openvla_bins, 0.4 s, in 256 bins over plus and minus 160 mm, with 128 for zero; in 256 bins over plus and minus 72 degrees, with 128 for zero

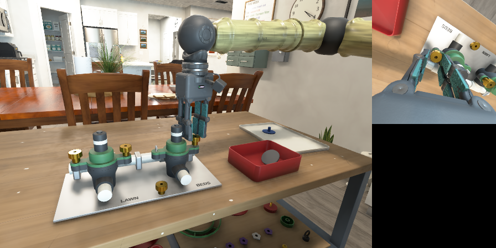R 17 16 551, -3 95 31, -83 15 -54, 32. Camera 1105, 4 -95 -31

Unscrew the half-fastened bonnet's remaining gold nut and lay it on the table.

136 126 128 125 195 150 70
